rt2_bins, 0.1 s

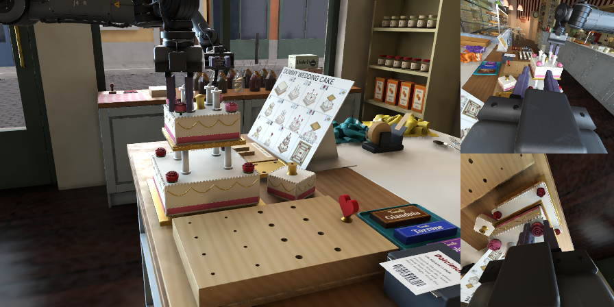R 249 -298 1016, -1 1 -100, -100 -9 1, 26. L 309 74 1071, 12 -99 4, -99 -12 -2, 33. Base. Camera 392 -1111 1182, -4 95 -32, 100 5 0

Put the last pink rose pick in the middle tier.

0 128 128 127 128 128 128 255 128 128 128 128 128 128 165 128 128 128
